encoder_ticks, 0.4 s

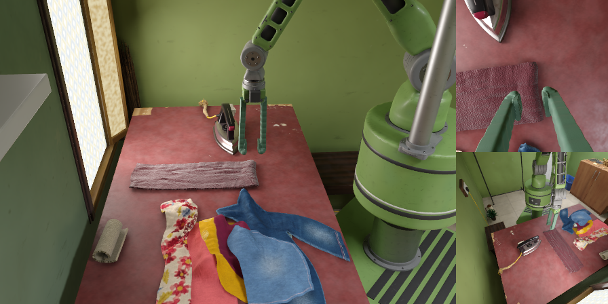R joints -32 34 117 0 29 77, 484 256 888, 0 0 -100, -71 -71 0, 37. Torso joints 20. Camera -276 1202 1638, 57 -62 -54, -74 -67 -1
1688,2440,3379,2050,2373,2919,37,20

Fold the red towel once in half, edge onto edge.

1697,2514,3382,2050,2295,2911,37,20
